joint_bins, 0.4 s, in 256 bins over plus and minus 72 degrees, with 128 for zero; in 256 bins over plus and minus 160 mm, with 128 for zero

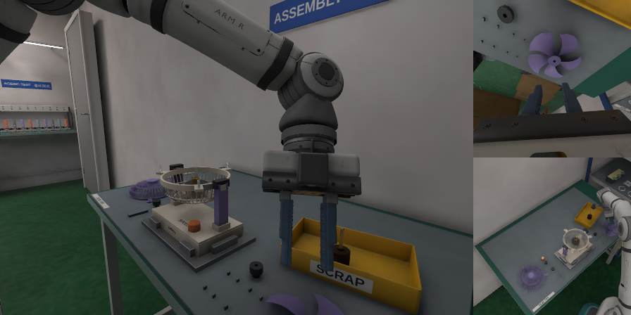R joints 53 39 79 -27 72 -65, 347 -531 111, -42 -16 -89, 39 -92 -1, 34. Torso joints 372. Base. Camera 98 -593 275, 83 53 -19, 54 -84 1

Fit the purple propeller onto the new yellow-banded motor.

127 133 133 119 119 130 79 128 128 128 128
